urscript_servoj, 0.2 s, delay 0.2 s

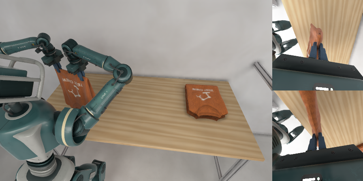R joints 126 38 -84 110 -58 103 6, 350 -126 1213, 9 1 -100, 94 -33 8, 8. L joints 133 23 -101 92 -56 94 137, 418 64 1211, 10 1 -100, 93 -34 9, 7. Torso joints 403. Base. Camera -308 -576 1751, 73 15 -67, 17 -99 -4
servoj([2.1951, 0.6676, -1.4684, 1.9111, -1.0097, 1.8058, 0.1004]) # right
rq_move(237) # right
servoj([2.3186, 0.3951, -1.7607, 1.5982, -0.9757, 1.6398, 2.3825]) # left
rq_move(238) # left
set_torso([0.403])
set_base([0.000, 0.000, 0.0000])

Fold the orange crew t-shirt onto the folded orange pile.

servoj([2.1715, 0.6688, -1.4525, 1.8913, -1.0537, 1.8216, -0.1051]) # right
rq_move(245) # right
servoj([2.3838, 0.4391, -1.7760, 1.7103, -0.9434, 1.6084, 2.6221]) # left
rq_move(244) # left
